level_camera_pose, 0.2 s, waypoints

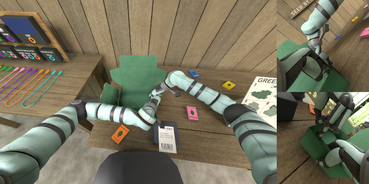R 116 528 343, 5 100 0, -100 5 -7, 9, tips 14 29 104, 18 50 104, 3 51 103. L 110 474 287, 20 89 41, -38 46 -80, 0, tips 18 -37 68, 14 -42 105, 5 -37 62. Base. Head 0 44. Camera 558, 0 79 61, 100 0 0
R529632336505600500400505493009t500500500i500500500m500500500 L527619322520589541462546420000t500500500i500500500m500500500 B500500500 E500500

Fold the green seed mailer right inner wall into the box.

R529632336505600500400505493014t500497500i500504500m500503500 L528622322518590540462544419000i501507498m500501500 E499499
